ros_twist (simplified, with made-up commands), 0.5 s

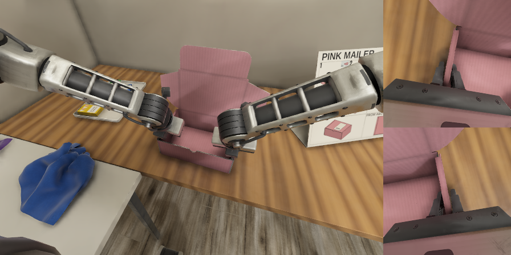R 461 -37 24, 47 -14 -87, -8 -99 12, 18. L 479 186 29, 52 6 -85, -8 -99 -11, 16. Base. Head 14 45. Camera 116 20 434, 69 17 -71, 24 -97 0

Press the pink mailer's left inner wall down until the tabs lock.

right_twist: {linear: {x: 0.000, y: 0.000, z: 0.000}, angular: {x: 0.00, y: 0.00, z: 0.00}}
right_gripper: {position: 0.018}
left_twist: {linear: {x: 0.002, y: 0.000, z: -0.029}, angular: {x: 0.01, y: 0.01, z: 0.00}}
left_gripper: {position: 0.012}
cmd_vel: {linear: {x: 0.000, y: 0.000}, angular: {z: 0.000}}
head: {pan: 0.00, tilt: 0.00}
